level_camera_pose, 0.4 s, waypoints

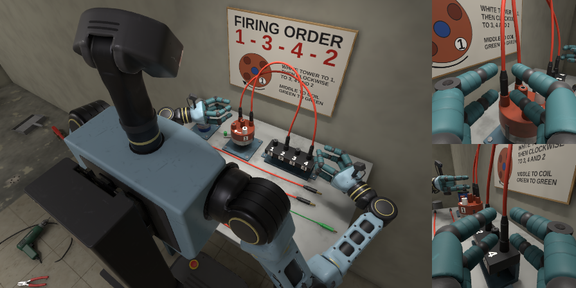R 288 659 562, -46 -9 88, 89 -2 46, 14, tips 18 -16 131, 19 14 131, -19 15 130, -19 -15 131. L -3 627 773, 99 -6 9, 10 4 -99, 15, tips 18 16 131, 19 -15 131, -19 -15 130, -19 15 131. Base. Camera 799, -5 72 69, 100 7 0
R572665390454491588589498546014t500500500i500500500m500500500r500500500 L499657443599494509510504401015t500500500i500500500m500500500r500500500 B500500500

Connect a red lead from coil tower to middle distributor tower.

R574663388454491588589499546019t500499500i500504501m500503500r500498501 L496655443599493509509504401020t500502500i500497501m500496501r500503500
